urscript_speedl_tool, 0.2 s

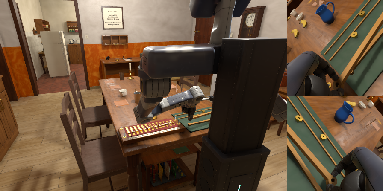R 629 514 1087, 0 100 0, -69 0 73, 7, tips 15 31 124, 16 61 125, 7 45 63, -10 42 56, -22 42 51. L 289 515 919, 0 100 0, 1 0 -100, 6, tips 15 -32 124, 16 -62 125, 7 -45 63, -10 -42 56, -22 -42 50. Base. Camera 1375, -1 36 93, 100 1 0

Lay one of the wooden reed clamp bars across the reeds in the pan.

speedl(in_tool([-0.005, -0.003, 0.003, 0.00, 0.00, 0.00]), a=5) # right
rq_move(255) # right
set_thumb([0.000, 0.000, 0.000]) # right
set_index([0.000, 0.000, 0.000]) # right
set_middle([0.000, 0.000, 0.000]) # right
set_ring([0.000, 0.000, 0.000]) # right
set_little([0.000, 0.000, 0.000]) # right
speedl(in_tool([0.005, -0.003, 0.003, 0.00, 0.00, 0.00]), a=5) # left
rq_move(255) # left
set_thumb([0.000, 0.000, 0.000]) # left
set_index([0.000, 0.000, 0.000]) # left
set_middle([0.000, 0.000, 0.000]) # left
set_ring([0.000, 0.000, 0.000]) # left
set_little([0.000, 0.000, 0.000]) # left
set_base([-0.038, -0.116, 0.44])
